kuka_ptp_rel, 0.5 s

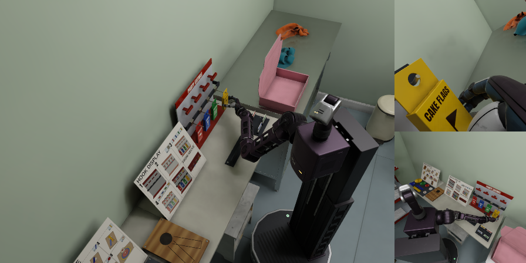R joints 32 11 107 94 30 -32 15, 191 -690 117, 68 -69 -24, -71 -70 1, 50, tips 13 9 104, 20 72 105, 5 72 105, -9 36 47, -19 36 42. Torso joints 782. Base. Camera 727 689 1527, -16 -64 -75, -95 31 -6

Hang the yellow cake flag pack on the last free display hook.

PTP_REL {A1 0.85, A2 2.30, A3 -1.56, A4 -5.27, A5 -0.67, A6 3.53, A7 -0.90}
GRIP(35.9)
